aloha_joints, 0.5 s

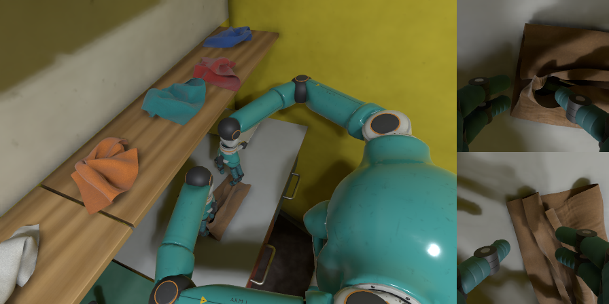R joints 85 58 -67 104 80 -84 -95, 497 -166 878, 10 1 -100, -93 35 -9, 44, tips 0 -31 146, 12 30 147, -12 30 147. L joints 91 37 -71 93 -101 87 -13, 482 30 865, 4 -1 -100, 3 -100 1, 43, tips 0 31 145, 12 -30 146, -12 -30 147. Torso joints 452. Base. Camera 173 393 1659, 34 -61 -71, -91 -42 -7
[1.584, 0.644, -1.238, 1.630, -1.762, 1.523, -0.232, 0.34, 0.000, 0.031, 0.145, 0.012, -0.030, 0.146, -0.012, -0.030, 0.147, 1.477, 1.011, -1.175, 1.816, 1.389, -1.471, -1.656, 0.35, 0.000, -0.031, 0.146, 0.012, 0.030, 0.147, -0.012, 0.030, 0.147, 0.452, 0.000, 0.000, 0.000]

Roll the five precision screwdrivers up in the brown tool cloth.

[1.605, 0.651, -1.238, 1.653, -1.782, 1.531, -0.210, 0.34, 0.000, 0.031, 0.145, 0.012, -0.030, 0.147, -0.012, -0.030, 0.147, 1.460, 1.020, -1.152, 1.829, 1.377, -1.480, -1.290, 0.35, 0.000, -0.031, 0.146, 0.012, 0.030, 0.147, -0.012, 0.030, 0.147, 0.452, 0.000, 0.000, 0.000]
